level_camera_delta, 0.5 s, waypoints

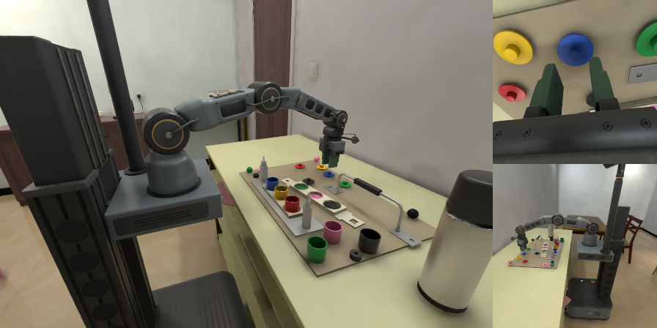R 340 356 868, -1 100 -1, 31 -1 -95, 33. Base. Camera 1181, -1 37 93, 100 4 0

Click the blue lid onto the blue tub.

R502537500501500499501 B500500500
